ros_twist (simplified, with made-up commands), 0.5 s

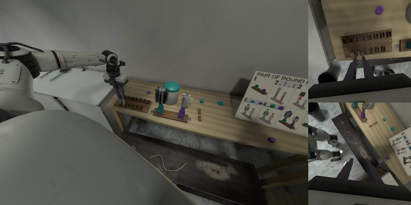R 443 -263 328, 9 28 -96, 95 -32 0, 51. L 408 538 99, 0 0 -100, 38 -93 0, 20. Base. Head 38 46. Camera 134 50 577, 55 43 -72, 61 -79 0

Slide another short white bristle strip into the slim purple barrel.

right_twist: {linear: {x: 0.000, y: 0.000, z: 0.000}, angular: {x: 0.00, y: 0.00, z: 0.00}}
right_gripper: {position: 0.051}
left_twist: {linear: {x: 0.002, y: 0.000, z: -0.067}, angular: {x: 0.00, y: 0.00, z: 0.00}}
left_gripper: {position: 0.020}
cmd_vel: {linear: {x: 0.000, y: 0.000}, angular: {z: 0.000}}
head: {pan: 0.00, tilt: 0.00}
